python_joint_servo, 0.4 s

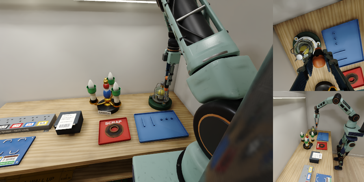R joints -13 49 -40 80 34 63 59, 600 -116 231, 0 1 -100, -100 3 0, 31. Torso joints 455. Base. Camera -87 187 580, 85 -13 -51, -14 -99 2
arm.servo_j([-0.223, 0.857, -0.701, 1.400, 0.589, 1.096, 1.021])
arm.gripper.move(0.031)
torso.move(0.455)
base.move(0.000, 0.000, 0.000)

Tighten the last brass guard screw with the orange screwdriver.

arm.servo_j([-0.321, 0.938, -0.878, 1.400, 0.742, 1.150, 1.914])
arm.gripper.move(0.000)
